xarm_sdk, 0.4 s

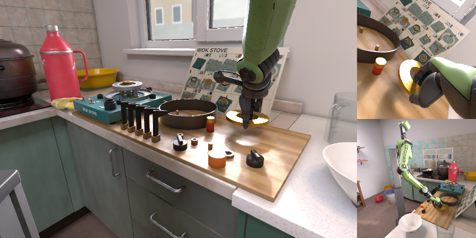R 262 -555 870, 10 -5 -99, 88 -46 11, 25, tips 15 28 124, 24 68 125, 7 69 125, -10 41 58. Base. Camera -286 -295 1097, 93 -10 -35, -12 -99 -2
arm.set_servo_cartesian([262.0, -555.3, 869.6, 173.6, -0.3, 62.2])
arm.set_gripper_position(223)
arm.move_thumb(14.9, 28.3, 123.9)
arm.move_index(23.9, 68.1, 125.3)
arm.move_middle(6.5, 68.7, 125.2)
arm.move_ring(-9.9, 41.3, 57.7)
base.move(0.0, 0.0, 0.0)

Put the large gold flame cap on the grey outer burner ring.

arm.set_servo_cartesian([337.4, -495.8, 909.3, 170.8, 0.2, 65.6])
arm.set_gripper_position(90)
arm.move_thumb(19.2, 64.1, 107.9)
arm.move_index(21.7, 48.4, 118.4)
arm.move_middle(5.3, 49.7, 116.6)
arm.move_ring(-9.9, 42.0, 56.5)
